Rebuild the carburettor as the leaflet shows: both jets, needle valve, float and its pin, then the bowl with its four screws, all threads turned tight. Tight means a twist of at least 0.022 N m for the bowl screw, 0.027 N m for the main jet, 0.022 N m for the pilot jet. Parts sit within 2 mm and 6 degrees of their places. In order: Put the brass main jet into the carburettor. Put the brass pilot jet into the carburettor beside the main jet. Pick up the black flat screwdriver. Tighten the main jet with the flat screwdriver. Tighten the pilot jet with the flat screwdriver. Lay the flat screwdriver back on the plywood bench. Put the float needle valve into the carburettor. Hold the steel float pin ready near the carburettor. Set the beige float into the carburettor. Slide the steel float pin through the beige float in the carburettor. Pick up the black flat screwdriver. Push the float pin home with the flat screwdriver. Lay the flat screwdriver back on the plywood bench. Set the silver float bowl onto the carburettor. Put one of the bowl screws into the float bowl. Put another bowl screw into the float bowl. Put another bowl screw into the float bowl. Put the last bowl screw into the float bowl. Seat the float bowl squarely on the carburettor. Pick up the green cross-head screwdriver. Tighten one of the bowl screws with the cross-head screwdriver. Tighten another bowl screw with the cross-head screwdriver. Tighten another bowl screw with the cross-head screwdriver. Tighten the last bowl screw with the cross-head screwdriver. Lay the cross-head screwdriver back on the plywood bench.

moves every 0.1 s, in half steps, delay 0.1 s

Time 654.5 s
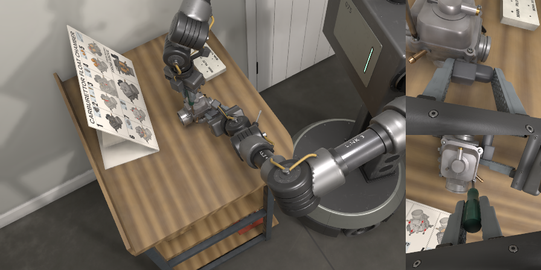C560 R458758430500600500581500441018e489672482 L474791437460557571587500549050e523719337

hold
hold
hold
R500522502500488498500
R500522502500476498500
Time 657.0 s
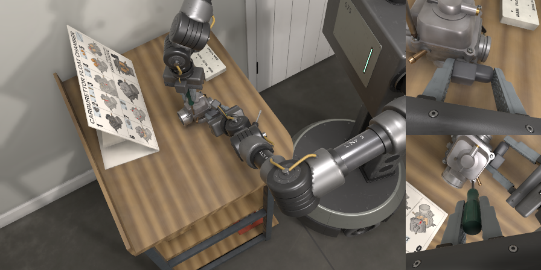C560 R458759430500600500598500479018e490670481 L474791437460558571587500549050e523719336

R500502502
R502500502
R502498500
hold
R502496500
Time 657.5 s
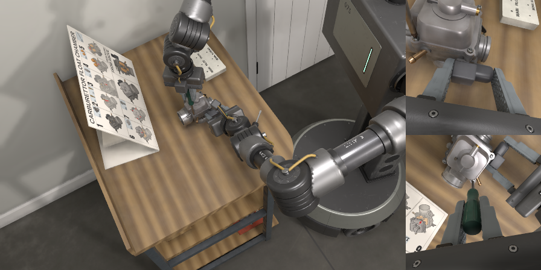C560 R458758430500600500598500479018e490670481 L474791437460558572587500549050e523719336

R502496502
R500494502
hold
R500498500
hold
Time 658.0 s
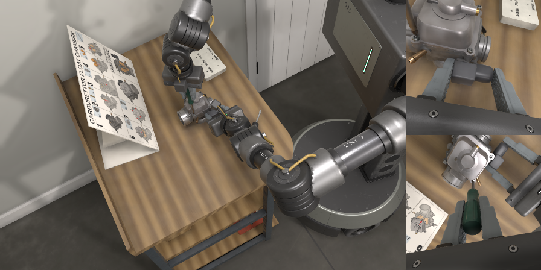C560 R458758430501600500598499479018e490669481 L474791437460558572587500549050e523719336

hold
R500482500
R502464500500498500500
R509458504500490502500
R519468507500478500500
R534478514500458500500
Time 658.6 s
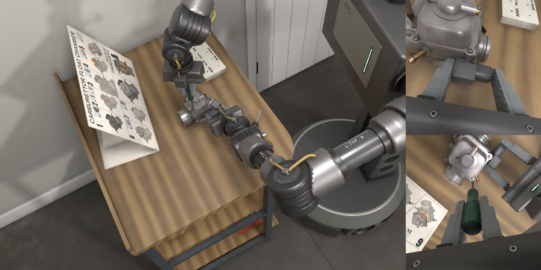C560 R459751431500600500599500486018e492665483 L474791437460558572587500548050e523719337

R549480519500440500500
R562480525500426500500e517454540
R566478528500420500500e521452540
R568480528500416498500e524452539
R568480526500416498500
